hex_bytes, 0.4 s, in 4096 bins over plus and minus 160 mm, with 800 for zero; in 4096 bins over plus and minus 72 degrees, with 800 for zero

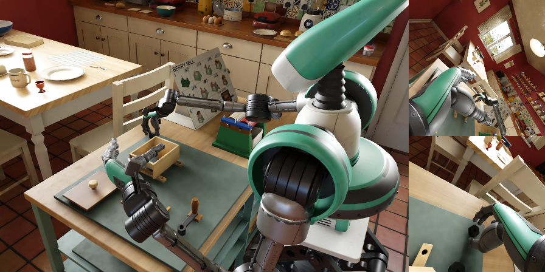R -184 707 1144, 0 100 0, -71 0 70, 40, tips 15 19 125, 24 74 125, 6 74 125, -10 40 66, -21 39 59. L -137 417 620, 23 -8 97, 96 -12 -24, 96, tips 15 12 123, 21 -106 124, 4 -106 125, -13 -107 122, -28 -104 102. Base. Camera 738, 3 52 85, 100 -5 0

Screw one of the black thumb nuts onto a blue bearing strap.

7FD801805800800800B4E7FE85B8008007BC8008007BF801800800800800800800800800800800800800000800800800800800800800800800800800800800800800800800800
